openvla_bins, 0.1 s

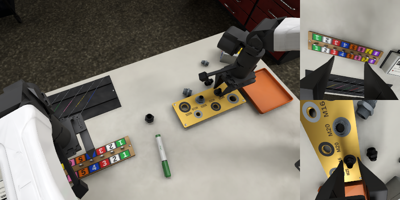R 251 -34 668, 2 47 88, -40 -81 44, 36. L -192 167 481, -2 49 87, -88 40 -25, 75. Camera 612, -3 -47 -88

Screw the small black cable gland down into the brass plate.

128 127 127 127 110 95 123 128 128 128 128 128 128 255
